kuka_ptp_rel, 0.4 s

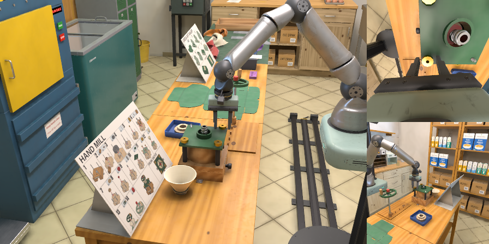R joints 11 37 41 100 -29 54 -53, 534 175 162, 0 0 -100, 99 10 0, 42. Torso joints 575. Base. Camera 382 1473 851, 20 -87 -46, -98 -22 -2

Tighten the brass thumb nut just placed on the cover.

PTP_REL {A1 3.92, A2 2.51, A3 6.11, A4 0.02, A5 -4.95, A6 1.91, A7 -22.32}
GRIP(1.9)
SET_torso({t1 1.1})
